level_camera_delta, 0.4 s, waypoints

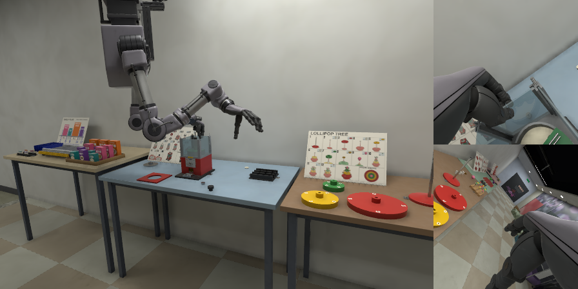R 124 170 1078, 13 92 -36, 83 -30 -46, 96, tips 15 -12 123, 26 105 124, 5 106 125, -16 106 122, -40 102 103. L -120 286 1734, 4 99 12, -43 12 -89, 1, tips 15 -38 124, 21 -54 126, 5 -54 125, -12 -43 56, -28 -40 51. Base. Camera 524, -1 20 98, 100 4 0

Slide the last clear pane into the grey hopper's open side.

R500500500t500500500 L500500500500500500515t500507500i501490500m500494500r500501505l501502505 B500500500
